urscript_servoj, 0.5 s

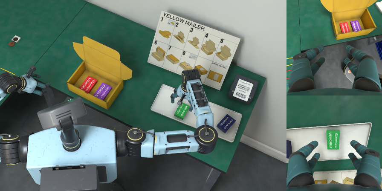R joints 74 98 -76 105 92 -88 -51, 366 -498 103, -1 1 -100, 53 85 1, 78, tips 18 -47 131, 19 48 131, -19 47 131, -19 -47 131. L joints 43 70 -32 133 81 -70 99, 453 170 192, 45 -45 -77, -71 -71 0, 50, tips 19 33 131, 19 -33 131, -19 -33 131, -19 33 131. Torso joints 618. Base. Camera -527 -164 1692, 51 -8 -86, -8 -100 4
servoj([1.3000, 1.7144, -1.3331, 1.8400, 1.6132, -1.5340, -0.8861]) # right
rq_move(76) # right
set_thumb([0.018, -0.047, 0.131]) # right
set_index([0.019, 0.048, 0.131]) # right
set_middle([-0.019, 0.047, 0.131]) # right
set_ring([-0.019, -0.047, 0.131]) # right
servoj([0.7443, 1.2220, -0.5511, 2.3129, 1.4213, -1.2177, 1.7340]) # left
rq_move(141) # left
set_thumb([0.019, 0.033, 0.131]) # left
set_index([0.019, -0.033, 0.131]) # left
set_middle([-0.019, -0.033, 0.131]) # left
set_ring([-0.019, 0.033, 0.131]) # left
set_torso([0.618])
set_base([0.000, 0.000, 0.0000])

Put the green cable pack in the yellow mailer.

servoj([1.2778, 1.7119, -1.3549, 1.8241, 1.5924, -1.4907, -0.8979]) # right
rq_move(88) # right
set_thumb([0.018, -0.042, 0.131]) # right
set_index([0.019, 0.044, 0.131]) # right
set_middle([-0.019, 0.042, 0.131]) # right
set_ring([-0.019, -0.042, 0.131]) # right
servoj([0.7452, 1.2212, -0.5515, 2.3129, 1.4208, -1.2190, 1.7345]) # left
rq_move(140) # left
set_index([0.019, -0.034, 0.131]) # left
set_base([0.000, 0.000, 0.0003])
